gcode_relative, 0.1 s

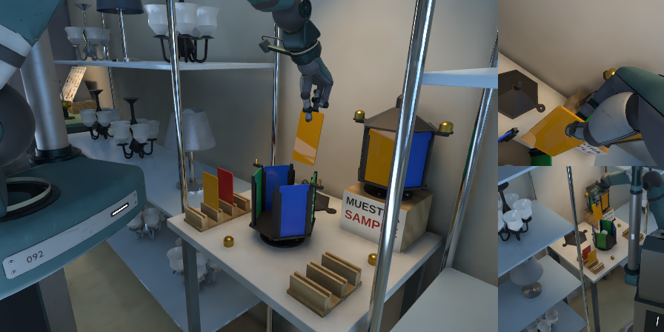R 355 524 298, -7 -7 -100, 54 83 -10, 0, tips 16 41 124, 16 54 126, 7 45 63. Base. Camera 502 -223 427, -36 88 -32, 93 38 0

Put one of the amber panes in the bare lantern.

G91 G1 X-1.2 Y1.0 Z-0.8
